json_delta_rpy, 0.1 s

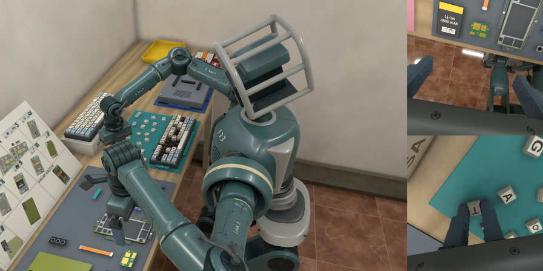R 525 -65 12, 0 0 -100, -59 -81 0, 18. L 289 344 204, 0 0 -100, 0 -100 0, 110. Base. Camera 35 795 887, 14 -76 -64, -97 -22 4

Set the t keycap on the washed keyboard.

{"right": {"position": {"x": -4.5, "y": -2.6, "z": 8.9}, "rotation": {"roll": 0.0, "pitch": 0.0, "yaw": -3.5}, "grip": 0.12}}
